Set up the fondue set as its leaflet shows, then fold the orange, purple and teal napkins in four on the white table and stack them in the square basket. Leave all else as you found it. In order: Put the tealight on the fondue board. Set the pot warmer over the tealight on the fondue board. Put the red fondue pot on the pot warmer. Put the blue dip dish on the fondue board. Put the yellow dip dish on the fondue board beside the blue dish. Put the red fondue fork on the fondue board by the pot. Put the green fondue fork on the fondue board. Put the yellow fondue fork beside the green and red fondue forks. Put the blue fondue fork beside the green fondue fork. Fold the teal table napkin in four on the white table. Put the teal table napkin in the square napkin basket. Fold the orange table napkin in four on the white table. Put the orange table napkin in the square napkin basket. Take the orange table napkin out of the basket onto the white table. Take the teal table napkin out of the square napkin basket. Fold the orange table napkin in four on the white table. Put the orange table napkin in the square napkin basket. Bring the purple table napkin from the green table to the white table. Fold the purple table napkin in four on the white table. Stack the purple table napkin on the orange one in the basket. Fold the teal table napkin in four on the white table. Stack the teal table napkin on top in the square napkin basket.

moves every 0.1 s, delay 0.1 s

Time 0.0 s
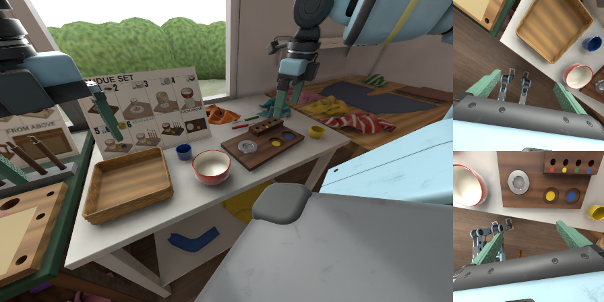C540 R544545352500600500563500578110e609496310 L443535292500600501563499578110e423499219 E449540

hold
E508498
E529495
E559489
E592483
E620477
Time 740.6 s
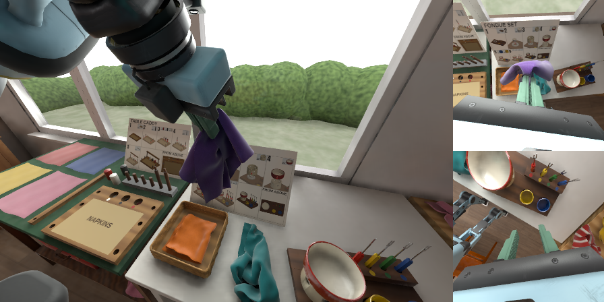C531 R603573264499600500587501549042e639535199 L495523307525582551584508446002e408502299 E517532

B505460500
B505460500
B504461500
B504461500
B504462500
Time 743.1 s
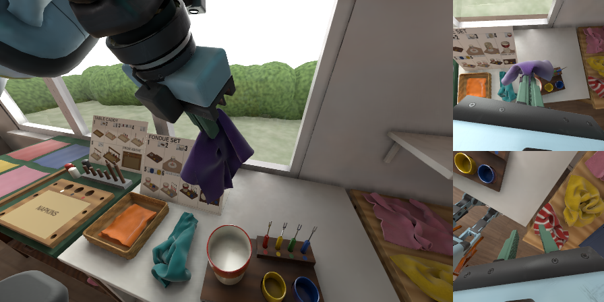C531 R603573264499600500587501548042e641535199 L495523307525582551584508446002e410501298 E517532

hold
hold
hold
hold
hold
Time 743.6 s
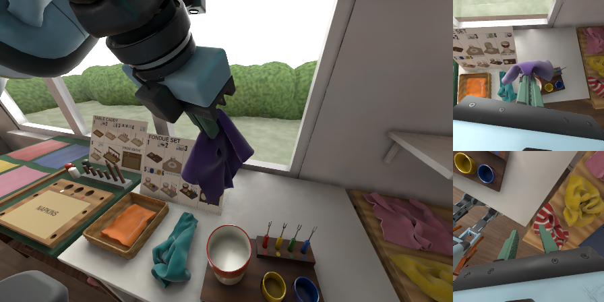C531 R603573264499600500587501548042e641535199 L495523307525582551584508446002e410501298 E517532

hold
hold
hold
hold
hold
hold
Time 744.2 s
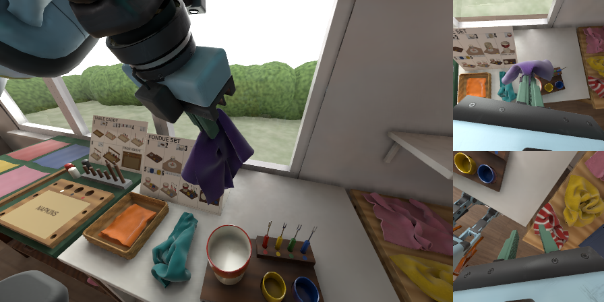C531 R603573264499600500587501548042e641535199 L495523307525582551584508446002e410501298 E517532

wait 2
B503497500
B510491500
B519483500
B527475500
B532471500
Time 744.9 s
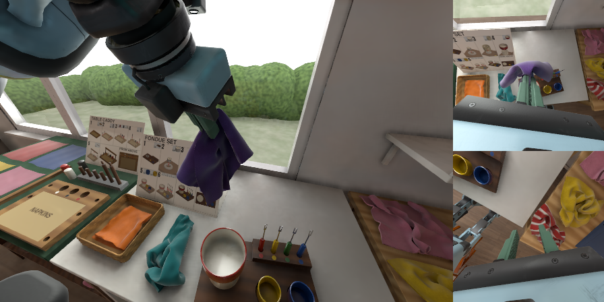C531 R603573264500600500587500548042e640535198 L495523307526582551584508446002e409502298 E517531

B533469500
B531471500
B526476500
B519482500
B510490500
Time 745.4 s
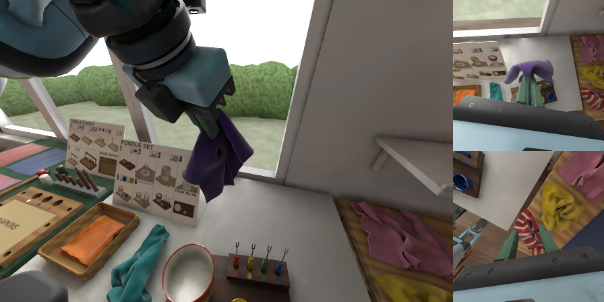C531 R603573264499600500587501549042e639535198 L495523307525582551584508446002e408501297 E517532

hold
hold
hold
hold
hold
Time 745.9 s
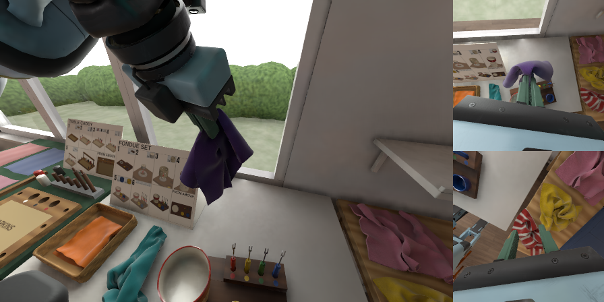C531 R603573264499600500587500548042e641535199 L495523307525582551584508446002e411502299 E517532

hold
hold
hold
E498500
E483497
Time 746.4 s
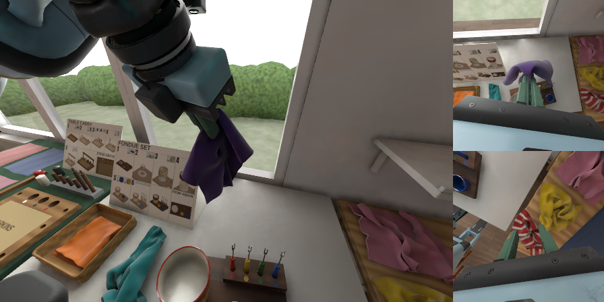C531 R603573264499600500587501549042e641535199 L495523307525582551584508446002e410502298 E517532

E458493
E437489
E434489
E453492
hold
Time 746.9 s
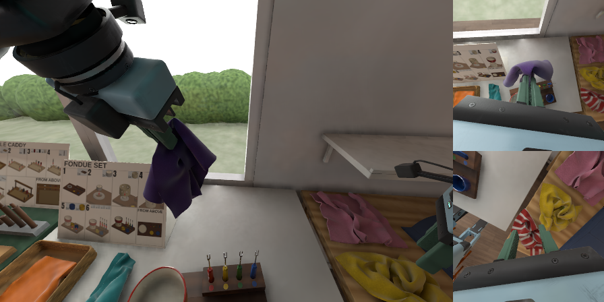C529 R592574284499600500575501566042e643536228 L477524304514582555593508465002e397502277 E505529

hold
hold
hold
hold
hold
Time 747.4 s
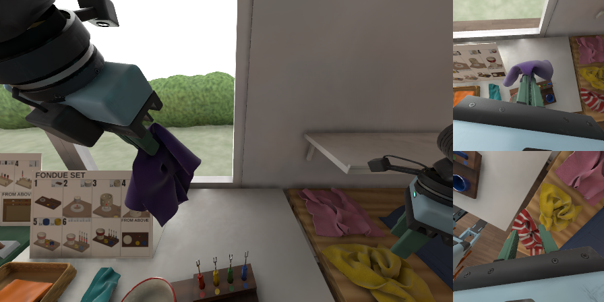C528 R587574292499600500569501572042e642536241 L471524301509582556596508473002e393503268 E500529

hold
hold
hold
hold
hold
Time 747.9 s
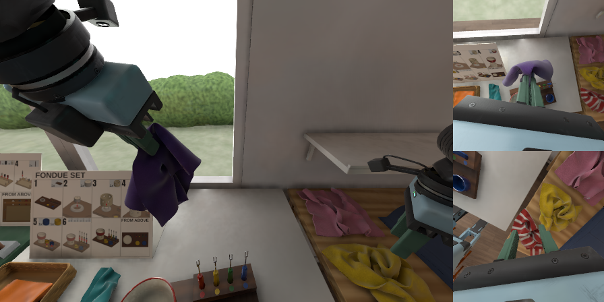C528 R587574292499600500569501572042e642536241 L471524301509582556596508473002e393503268 E500529

hold
hold
hold
hold
hold
L506501505500497500500
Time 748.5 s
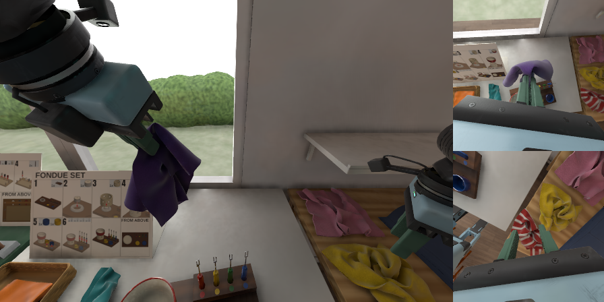C528 R587574292499600500569501572042e642536241 L471524301509582556596508473002e393503268 E500529

L512503511500495500500
L518506516500493500500
L521508519500491500500
L523509519500490500500
L522510519500489499500
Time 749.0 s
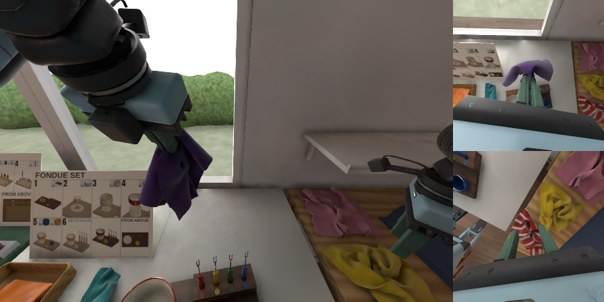C528 R587574292499600500569501572042e642536241 L478526307503583556598508483002e402501273 E500529

L522510519500489499500
L522511519500490500500
L521513518500490500500
L521514518500490499500e529499508
L520515518501490500500
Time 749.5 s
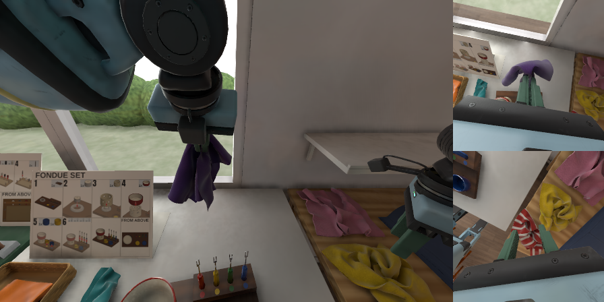C528 R587574292499600500569500572042e642536241 L489532318492583555600507503002e418500280 E500529

L520515517501491501500
L520517517500491501500
L520517517500491500500
L519518516500492500500
L518518516501492501500
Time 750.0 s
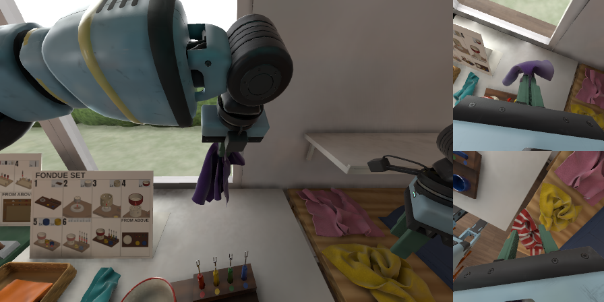C528 R587574292499600500569501572042e642536241 L499540327483583553598508519002e435502284 E500529

L517521515501492501500
L517522514500491501500
L515524513500491501500
L513525511501491501500
L509528508501493500500e518514503
